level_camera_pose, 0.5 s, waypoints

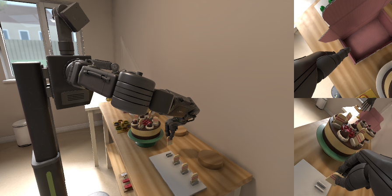R 110 372 624, 0 100 0, -41 0 91, 1, tips 13 32 105, 21 45 106, 6 46 105, -8 34 50, -18 33 45. L -229 275 1214, 36 71 -61, 35 -71 -62, 11, tips 58 -74 73, 25 -94 100, 5 -101 106, -16 -95 100, -35 -81 87. Base. Camera 486, 0 27 96, 100 0 0
R528593406500600500459500591001t500500500i500500500m500500500r500500500l500500500 L443569554536571439535429438011t500500500i500500500m500500500r500500500l500500500 B500500500

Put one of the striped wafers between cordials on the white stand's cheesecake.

R524562414500600500464500593000t501510497i499495498m500496498r500501499l500502498 L443569554536571439534429438011i500501501r500501501
